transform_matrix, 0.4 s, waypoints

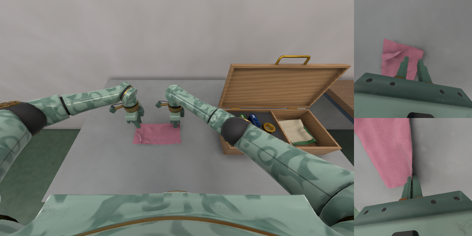R 478 9 25, -16 0 -99, 99 1 -16, 2. L 473 210 46, -9 0 -100, 100 2 -9, 24. Base. Head 0 54. Camera 123 0 591, 58 0 -81, 0 -100 0
right matrix: -0.014 0.986 -0.163 0.478 1.000 0.014 -0.002 0.009 0.000 -0.163 -0.987 0.025; gripper: 0.002
left matrix: -0.022 0.996 -0.087 0.473 1.000 0.022 -0.003 0.210 -0.001 -0.087 -0.996 0.046; gripper: 0.024
base: 0.000 0.000 0.000
head: 0.001 0.950

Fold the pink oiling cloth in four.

right gripper: 0.005
left matrix: -0.223 0.975 -0.004 0.451 0.975 0.223 -0.005 0.182 -0.004 -0.005 -1.000 0.047; gripper: 0.023
head: 0.000 0.950
